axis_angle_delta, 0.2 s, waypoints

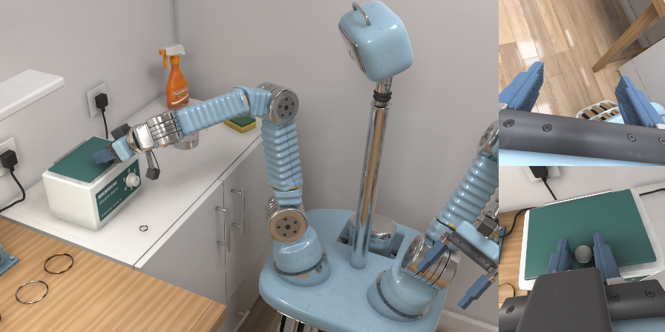R 331 -589 165, 2 -85 -53, -100 -2 0, 31. L 352 254 115, 61 -42 -68, -48 -87 11, 94. Camera 1245 274 921, -75 -37 -55, -45 89 0

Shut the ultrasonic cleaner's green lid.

right position: 0.0 0.0 0.0; rotation: 0.95 -0.29 -0.11 0.1; gripper: 3.6
left position: 0.0 0.0 0.0
